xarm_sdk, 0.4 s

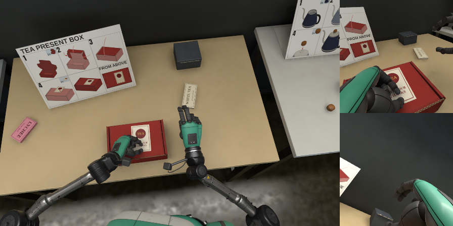R 566 -147 970, 87 10 -49, 49 -9 86, 52, tips 15 13 125, 24 80 125, 7 81 125, -10 40 66, -21 39 60. L 483 29 889, 2 -57 -82, -100 5 -6, 0, tips 16 -36 124, 16 -60 125, 7 -44 75, -10 -41 66, -21 -39 60. Base. Camera 190 -62 1898, 39 -4 -92, -12 -99 0
right.set_servo_cartesian([565.7, -147.2, 969.9, 119.3, -7.4, 92.4])
right.set_gripper_position(460)
right.move_thumb(14.6, 13.5, 124.6)
right.move_index(23.9, 80.3, 125.2)
right.move_middle(6.8, 80.7, 125.4)
right.move_ring(-9.8, 40.0, 65.8)
right.move_little(-21.5, 39.2, 59.5)
left.set_servo_cartesian([482.9, 28.7, 888.7, -176.0, -34.6, -95.2])
left.set_gripper_position(3)
left.move_thumb(16.5, -36.2, 123.7)
left.move_index(15.9, -59.5, 125.5)
left.move_middle(6.5, -43.5, 74.6)
left.move_ring(-10.0, -40.6, 65.7)
left.move_little(-21.3, -39.3, 59.6)
base.move(0.0, 0.0, 0.0)

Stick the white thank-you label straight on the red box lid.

right.set_servo_cartesian([566.5, -147.4, 969.8, 119.4, -7.5, 92.5])
right.move_thumb(14.8, 13.7, 124.6)
right.move_index(23.9, 80.5, 125.2)
right.move_middle(6.7, 80.8, 125.4)
right.move_ring(-10.0, 40.1, 65.1)
right.move_little(-21.0, 39.0, 59.5)
left.set_servo_cartesian([484.3, 49.7, 912.2, -176.2, -34.4, -95.0])
left.set_gripper_position(158)
left.move_thumb(13.1, -22.7, 124.8)
left.move_index(14.8, -66.8, 125.4)
left.move_ring(-10.4, -40.2, 65.4)
left.move_little(-21.0, -39.3, 59.7)
